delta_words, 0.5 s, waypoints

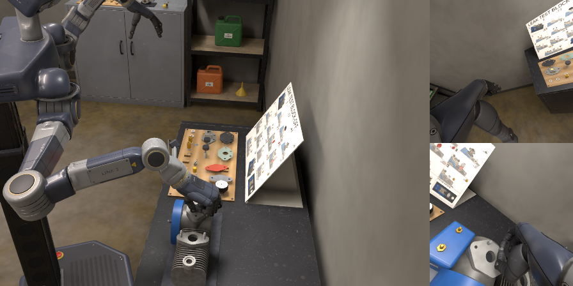R 6 760 811, 7 100 1, 99 -7 -7, 0, tips 17 36 106, 19 54 108, 7 44 67, -10 42 60, -21 40 54. L -259 528 1594, 0 100 0, -95 0 -32, 96, tips 15 12 123, 21 -106 124, 4 -106 125, -13 -107 122, -28 -104 102. Base. Camera 887, 2 55 84, 100 -4 0

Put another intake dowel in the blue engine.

R up 1 tipaway 0 open 6t500494500i499507500m500500501r500500501l500500501 L right 0 B500500500
